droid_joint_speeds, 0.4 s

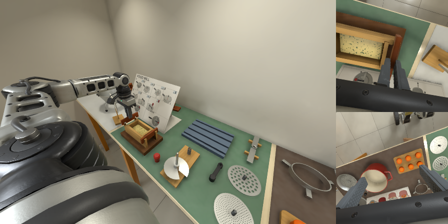R joints 10 130 22 109 -40 103 -151, 282 -321 432, 0 0 -100, 0 100 0, 110. L joints 92 102 -97 88 90 -85 -6, 284 604 127, 0 0 -100, -14 99 0, 9. Torso joints 474. Base. Head 48 34. Camera 99 66 504, 55 62 -56, 74 -67 0

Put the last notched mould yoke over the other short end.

[0.00, 0.00, 0.00, 0.00, 0.00, 0.00, 0.00, 0.00, -0.06, -0.02, -0.08, -0.01, 0.02, 0.13, 0.00, 1.00, 0.000, 0.000, 0.000, 0.000, 0.00, 0.00]
